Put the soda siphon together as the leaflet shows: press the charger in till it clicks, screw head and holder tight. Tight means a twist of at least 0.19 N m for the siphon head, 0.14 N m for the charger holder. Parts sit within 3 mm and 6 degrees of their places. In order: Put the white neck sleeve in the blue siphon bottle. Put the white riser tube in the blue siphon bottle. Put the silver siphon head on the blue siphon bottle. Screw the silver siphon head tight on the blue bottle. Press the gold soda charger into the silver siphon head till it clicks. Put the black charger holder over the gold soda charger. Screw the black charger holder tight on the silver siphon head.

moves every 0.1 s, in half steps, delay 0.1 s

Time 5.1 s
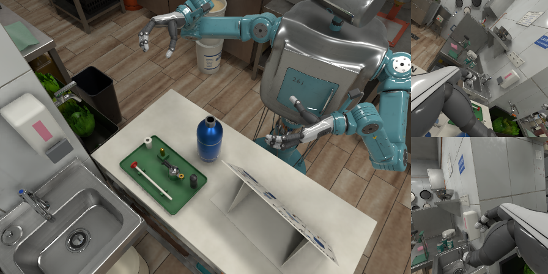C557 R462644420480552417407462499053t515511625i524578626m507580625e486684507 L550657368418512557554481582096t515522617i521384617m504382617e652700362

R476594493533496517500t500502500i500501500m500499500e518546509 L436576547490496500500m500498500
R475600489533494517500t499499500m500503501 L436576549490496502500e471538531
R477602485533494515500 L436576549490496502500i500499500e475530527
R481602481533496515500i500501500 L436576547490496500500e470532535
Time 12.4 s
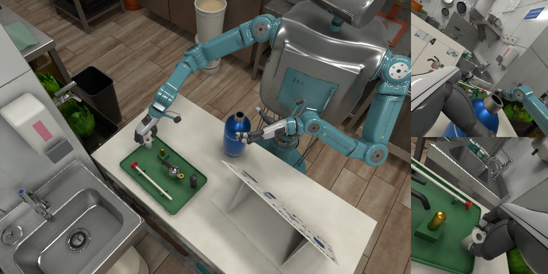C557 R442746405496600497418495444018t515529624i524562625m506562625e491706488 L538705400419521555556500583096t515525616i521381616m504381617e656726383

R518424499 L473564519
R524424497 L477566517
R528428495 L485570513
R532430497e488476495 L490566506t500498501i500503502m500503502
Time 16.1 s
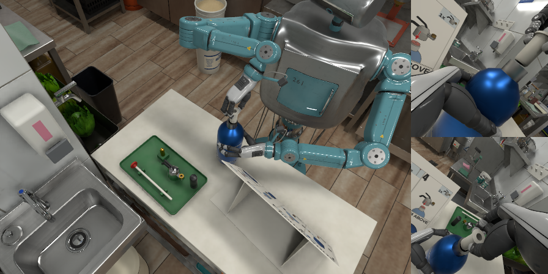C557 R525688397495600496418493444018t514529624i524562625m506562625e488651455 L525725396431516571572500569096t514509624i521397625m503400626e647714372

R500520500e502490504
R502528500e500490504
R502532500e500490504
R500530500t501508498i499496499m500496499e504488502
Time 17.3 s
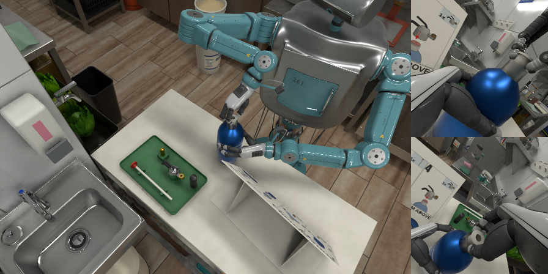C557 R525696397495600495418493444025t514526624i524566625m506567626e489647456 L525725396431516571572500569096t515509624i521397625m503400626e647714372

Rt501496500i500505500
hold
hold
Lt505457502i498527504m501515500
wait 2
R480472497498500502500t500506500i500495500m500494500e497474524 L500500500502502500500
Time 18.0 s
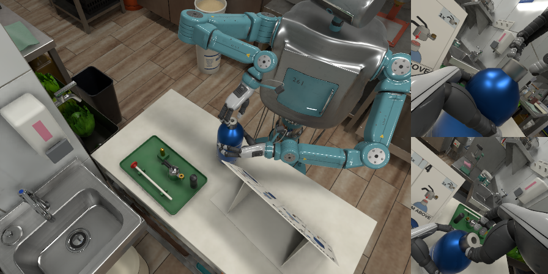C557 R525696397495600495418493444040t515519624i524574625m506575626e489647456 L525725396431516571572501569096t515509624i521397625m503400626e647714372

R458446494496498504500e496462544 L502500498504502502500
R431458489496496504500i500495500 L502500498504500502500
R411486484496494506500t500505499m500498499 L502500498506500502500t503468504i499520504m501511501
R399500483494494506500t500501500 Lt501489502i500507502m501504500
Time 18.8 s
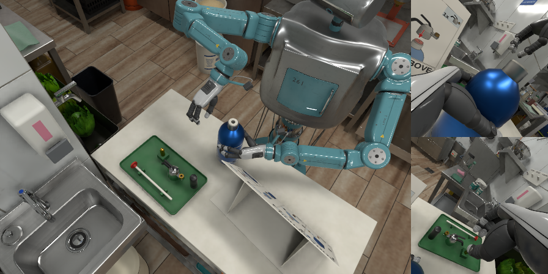C557 R495689391488599489422484439028t515526624i524568625m506568625e483650476 L526725395432512572572499569096t514513623i520393624m503399626e647713372

R401514482492494508500 Lt501500500i500499500m500497500
R405528484492494508500
R407536482490494508500 Lt501493502i501501500m501502499
R413548484490494510500 Lt501499500m501508499
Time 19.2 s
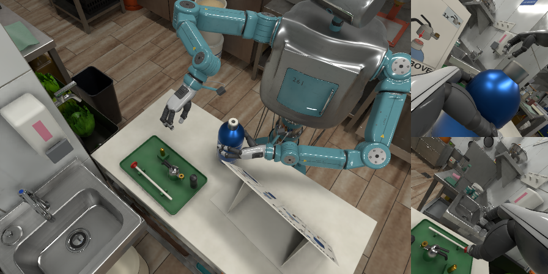C557 R473692387483597484426477437028t515526624i524568625m506568625e481655482 L525725395432512572572499569096t514514622i520393624m503396626e647713371

R419560486492494510500 Lt501493502i501506502m501500500
R429572487492492508500e498524500 Lt500479504i500515504m500503501
R437580487490492508500 Lt501462504i499523504m500507501
R445586488490494508500 Lt501457503i499525504m500511500
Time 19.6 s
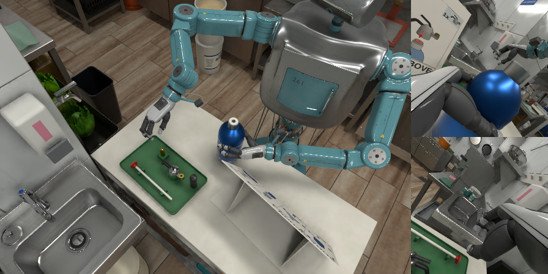C557 R455704384478595478431469435028t515526624i524568625m506569625e481661484 L525725395432512572572499569096t515513622i522396625m504398626e647712372

R452592490492494506500 Lt502453503i499527504m500513500
R454594490492494506500 Li499529503
R454594490492494508500 Li498528503m500511500
R455592490492494508500 Li498528503
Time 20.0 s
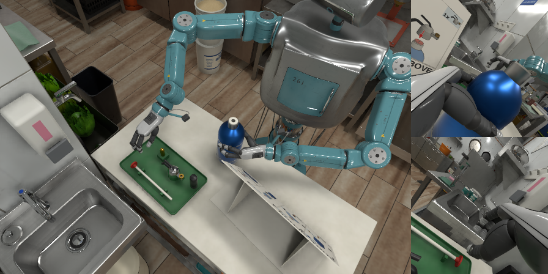C557 R443723382474592472436462434028t515526624i524568625m506569625e481668482 L526725395432512572573499569096t515513623i522398625m504403626e647712372

R459586490492494506500e507546468 L500504502i498527502m500509499
R476556493
R494522496
Li499524502m501513500
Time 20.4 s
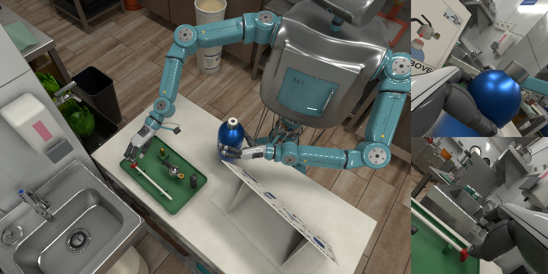C557 R435739380471590468440456433028t515526624i524568625m506569625e482677476 L526725395432512572573499569095t516511623i521401626m504402625e647713371

hold
R500506498
R496534492
R491560488 Lt499456502m500515501
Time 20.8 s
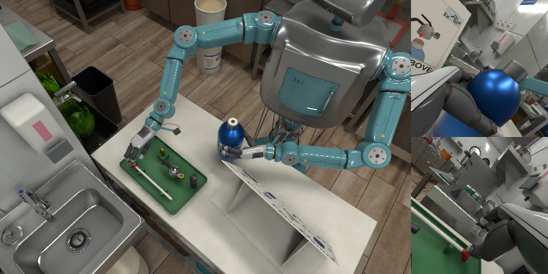C557 R435740380471590467440456433028t515526624i524568625m506569625e482677476 L526725395432512572573499569094t516510624i521400625m504401625e647713371

R492562490
R494544494
R498522496
R500508498
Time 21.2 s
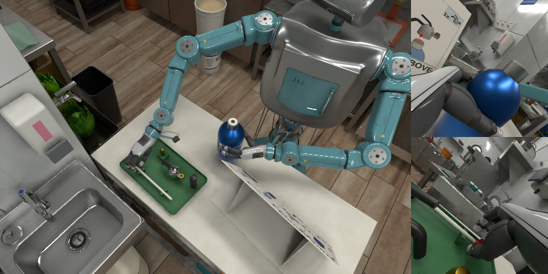C557 R433751378471590467440456433028t515526624i524568625m506569625e484685471 L526725395432512572573499569094t516510624i521400625m504401626e647713371

hold
Rt500503500i500497500m500498500
Rt500505500i500495500m500496500 Lt498456502m501515500
Ri500495500
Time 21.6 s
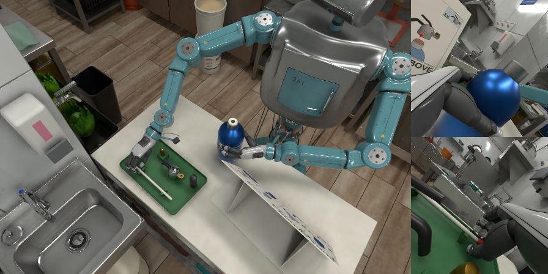C557 R433752378471590467440456433027t515526624i524568625m506568625e484686470 L526725395432512572573499569094t516510624i521400625m504401626e647713371

Rt500505500i500495500m500496500
R498500500t500504500i500495500m500496500
Rt500504500i500495500m500496500
Rt500504500i500494500m500496500
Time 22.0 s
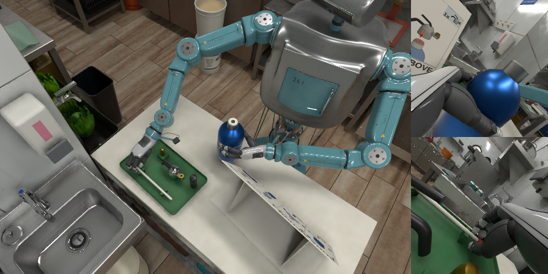C557 R433752378471590467440456433016t515532624i524562626m506563625e484686470 L526725395432512572573499569094t516510624i521400625m504401626e647712371

Rt500504500i500494500m500496500
Rt500505500i500494500m500496500
Rt500501500i500499499m500496500 Lt497456502i500523503m501516500
Rt500502499i499497499m501500500
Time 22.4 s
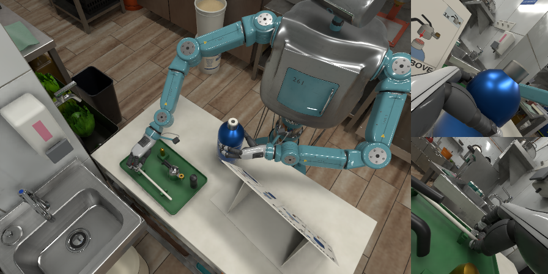C557 R433752378471590467440456433007t515535625i524556626m506559625e484686470 L526725395432512572573499569094t516510624i521400625m504401626e647712371

Rt500506498i499496498m500499499
Rt501511496i499494498m500498498
Rt501512497i499493498m499496498
Rt501511497
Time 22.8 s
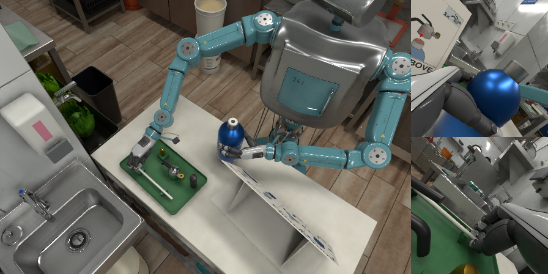C557 R433752378471590467440456433006t515536624i524556626m506558625e484686470 L526725395432512572573498569094t515510624i521400625m505401626e647712371

Ri498493498m500496498
hold
hold
R500456500500498502500
R500410500500496506500
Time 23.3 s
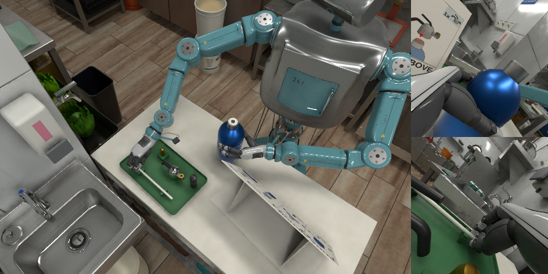C557 R434751378471590467440456433005t515537624i524555626m507558625e484686470 L526725395432512572573498569094t515510624i521400625m505401626e647712371

R500392502497488514500e484442541
R500398502495480522500e488456543
R500400502493476526500e492468546
R500398502491474526500e494474542
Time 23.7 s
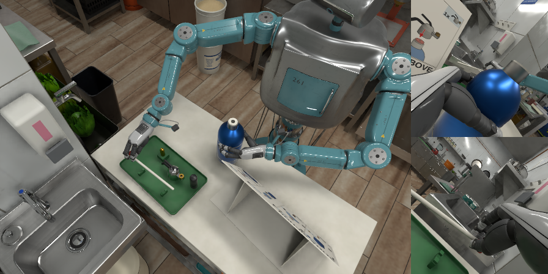C557 R433729378463585461454447429005t515537624i524555626m507558625e481675478 L526725395432512572573498569094t515510624i521400625m505401626e647712371

R500398504491474526500
R500400504493476526500
R500400502493476526500
R500398502491476528500
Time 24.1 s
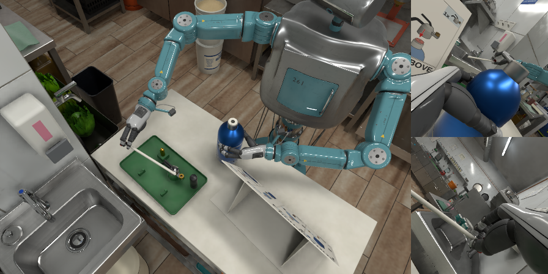C557 R433706378456574449479437426005t515537624i524555626m507558625e481670487 L526725395432512572573498569094t515510624i521400625m505401626e647713371

R500398502491476528500
R500398502491474526500
R500400502491474526500
R500402504493476526500
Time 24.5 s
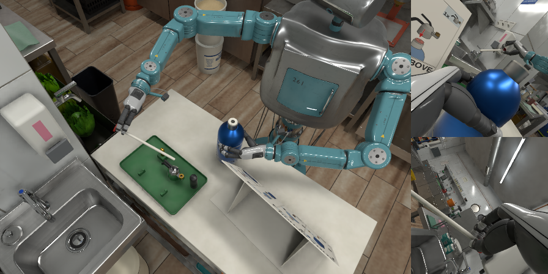C557 R433684378452561436507430428005t515537624i524555626m507558625e481667492 L526725395432512572573498569094t515510624i521400625m505401626e647713371

R504404504493476528500 Lt497457502i498523503
R510410506491476528500t503510497
R520422507491476526500
R528432509491476526500
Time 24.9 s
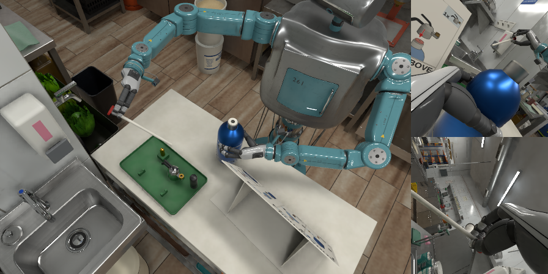C557 R435663379453547425533431436005t515536624i524555626m507558625e481664492 L526725395432512572573498569095t515510624i521400625m505401626e647713371

R539440510491476528500
R547450512493476526500
R557460513493476526500
R565470515491474526500
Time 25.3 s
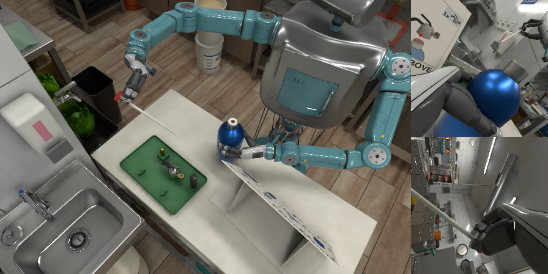C557 R444651381459534415557437448005t515536624i524555626m507558625e481663494 L526725395432512572573499569095t515510624i521400625m504401626e647713371

R573482517491474526500
R581488518491476528500
R591494518493476528500
R595500520493474526500
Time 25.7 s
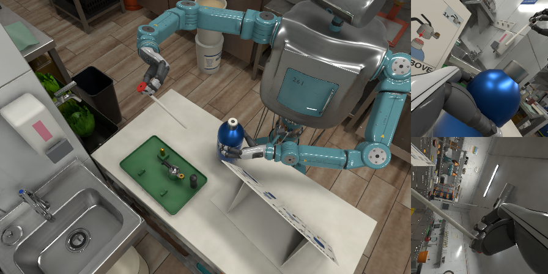C557 R461646384470521407578449463005t515536624i524555626m507558625e482664499 L526725395432512572573499569095t515510624i521400625m504401626e647713371

R595502522493474526500
R595504522493474526500
R597502522491474528500
R595502520491474528500
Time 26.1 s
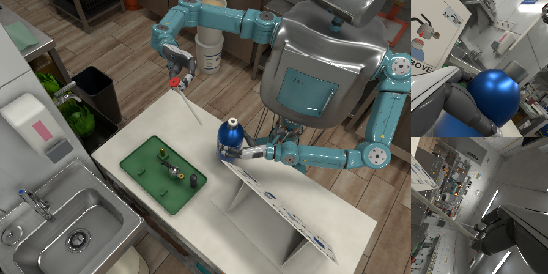C557 R483646388484511402592465482005t515536624i524555626m507558625e483665505 L526725395432512572573499569095t515510624i521400625m504401626e647713371

R595502520493474526500
R595502520493476526500
R597502520493476528500 Lt497458502i499522503m501517501
R597502520493474528500
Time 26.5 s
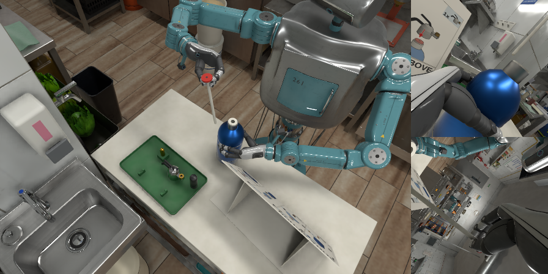C557 R504646393501503400599484500005t516536625i524555626m507558625e484665508 L526725395432512572573499569095t515510624i521400625m504401626e647713371

R595502520491474526500
R587500518493476524500
R555500512497484516500
R520500503
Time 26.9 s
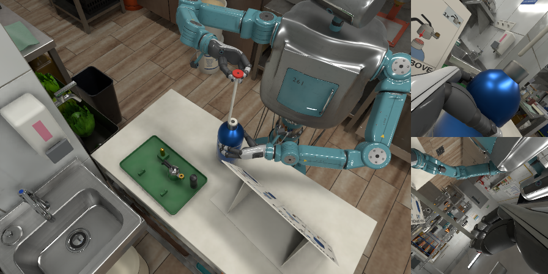C557 R524646397518500402598503518005t516536625i524555626m507558625e484664506 L526725395432513572573499569095t515510624i521399625m505401626e647713371

hold
hold
R498500500
hold
hold
R498500500
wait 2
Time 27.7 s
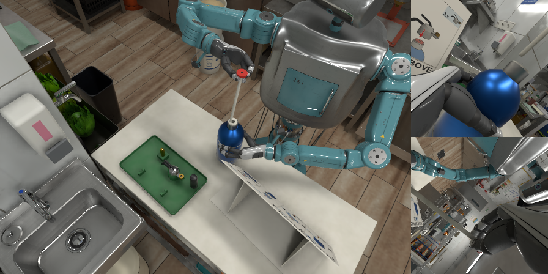C557 R525646397519500402598504519005t516536625i524555626m507558625e483664506 L526725395432513572572499569095t515510624i521400625m505401626e647713371

hold
R504504506
R509506512
R511506514
R511508514
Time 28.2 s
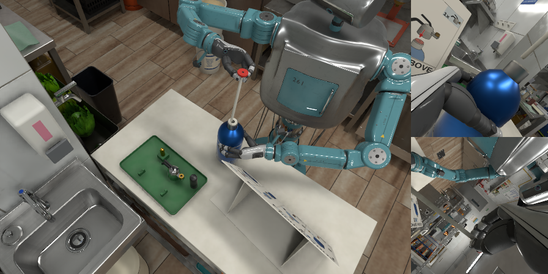C557 R526647399519500402598504519005t516536625i524555626m507558625e484664507 L526725395432513572572499569094t515510624i521399625m505401626e647713371

R506510510
R502512504
R498514500
R498516500
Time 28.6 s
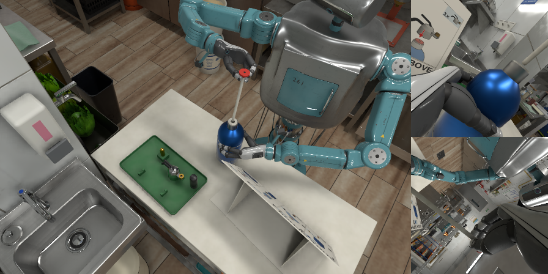C557 R528649400519500402598504519005t516536625i524555626m507558625e485665509 L526725395432513572572499569094t515510624i521400625m505401626e647713371

R500518500
R500518500
R500512500 Lt496459502i500521503m501518500
hold
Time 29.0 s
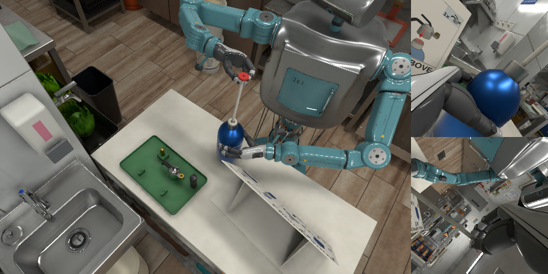C557 R527653400519500402598504519005t516536625i524555626m507558625e485665510 L526725395432512572572499569095t515510624i521400625m505401626e647713371

hold
hold
R488524491504500494500
R477550481509500488500
R481574485507500488500
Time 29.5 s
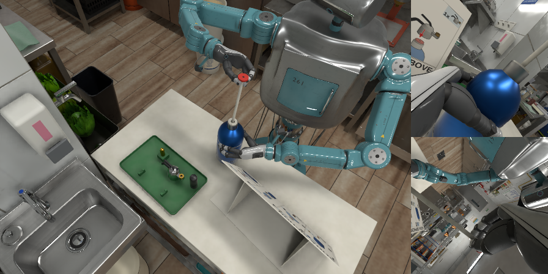C557 R527655399519501402598502519005t516536625i524555626m507558625e485665510 L526725395432512572572498569094t515510624i521399625m505401626e647713371

R492588494
R498596500
R500600500
R500602500
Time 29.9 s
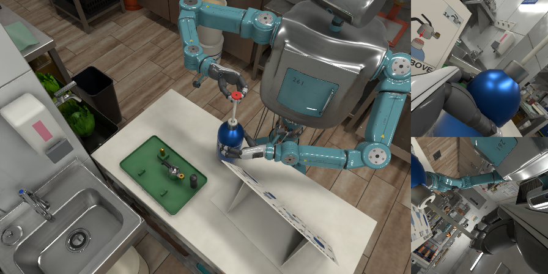C557 R524673398519503402598496519005t516536625i524555626m507558625e485668510 L526725395432513572572498569095t515510624i521399625m505401626e647713371

R500596500
R500572500
R502544500t501508497i499496498m499498499
R502520502t500503499i500499499m500499500
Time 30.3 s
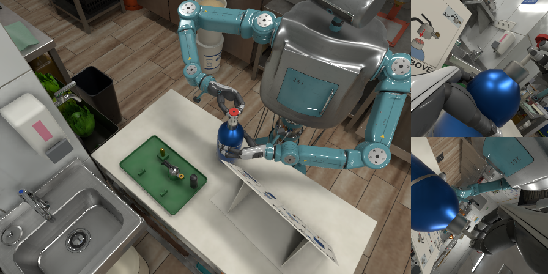C557 R524692397519503402598496519005t516536625i524555626m507558625e484671508 L526725395432512572572498569095t515510624i521400625m505401626e647713371

R504508502t500499500i500501500m500501500
R504502502t500498500i500501500
R504500500t500498500i500502500m500502500
R506498500t500498500i500502500m500503500
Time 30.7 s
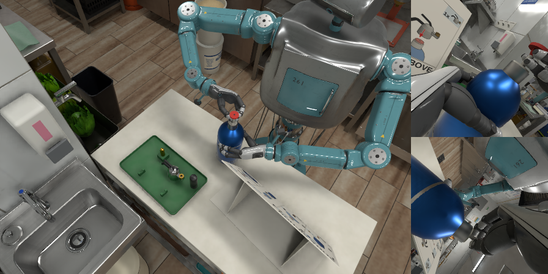C557 R525695398519503402598497519008t515535625i524557626m507559625e484672508 L526725395432512572572498569095t515510624i521400625m505401626e647713371

R506500502t500495500i500507500m500506500
R504502502t500491500i499511500m500510500
R502506500
R500510500t500495500
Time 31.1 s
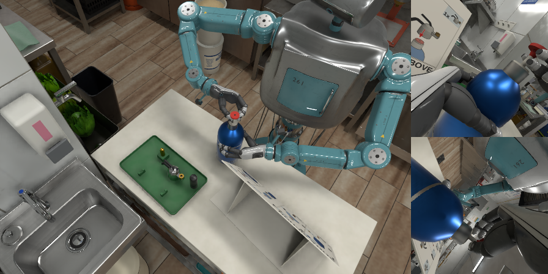C557 R526695398519503402598497519019t515530625i524563626m507565625e484672508 L526725395432512572572498569095t515510624i521400625m505401626e647713371

R498514500t500499500i500501500
R498510500t500495500i500505500m500506501 Lt497460502m500518500
R496504498t500493500i500507500
R494502498m500504500
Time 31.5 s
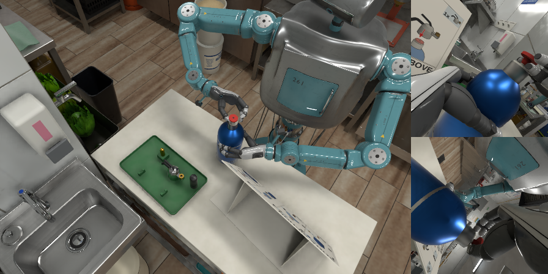C557 R526697398519503402598497519030t515525624i523569626m507571625e484673507 L526725395432512572572498569094t515510624i521400625m505401626e647713371

R492504498
hold
hold
hold
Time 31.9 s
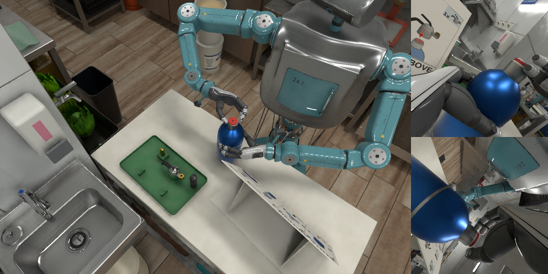C557 R525698398519503402598497519041t515519624i523575626m507575625e484673507 L526725395432512572572498569094t515510624i521399625m505401626e647713371

hold
hold
R491464526t500495500i500504500m500504500
R480432549502502498500t500498500i500502500m500502500
